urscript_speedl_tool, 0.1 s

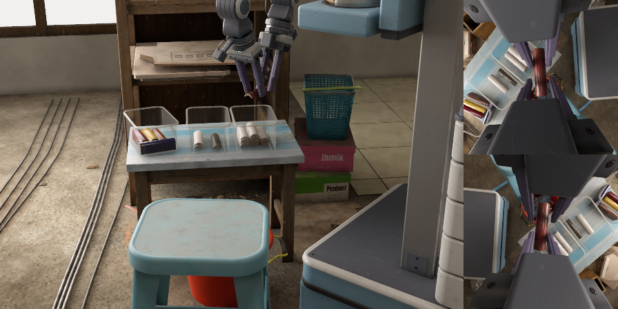R 82 505 1720, -22 94 -27, -77 0 63, 25. L 53 505 1686, 22 94 26, 77 0 -63, 36. Camera 1044, 0 38 93, 100 1 0

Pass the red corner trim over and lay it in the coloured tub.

speedl(in_tool([0.000, 0.000, 0.000, 0.00, 0.00, 0.00]), a=5) # right
rq_move(190) # right
speedl(in_tool([0.000, 0.000, 0.000, -0.03, 0.00, 0.08]), a=5) # left
rq_move(189) # left
